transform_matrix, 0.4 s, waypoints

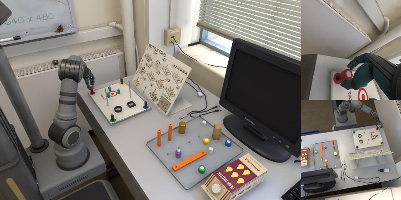R 313 425 806, 0 0 -100, 67 74 0, 39, tips 12 13 104, 20 64 106, 8 65 105. Base. Camera 16 -747 1541, 43 68 -60, 84 -54 -1
matrix: -0.742 0.670 0.000 0.313 0.670 0.742 -0.003 0.425 -0.002 -0.002 -1.000 0.806; gripper: 0.039; thumb: 0.012 0.013 0.104; index: 0.020 0.064 0.106; middle: 0.008 0.065 0.105
base: 0.000 0.000 0.000

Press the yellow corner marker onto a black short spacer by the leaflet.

matrix: -0.742 0.670 0.000 0.335 0.670 0.742 -0.003 0.400 -0.002 -0.003 -1.000 0.842; gripper: 0.042; thumb: 0.012 0.012 0.104; index: 0.020 0.067 0.106; middle: 0.006 0.067 0.105
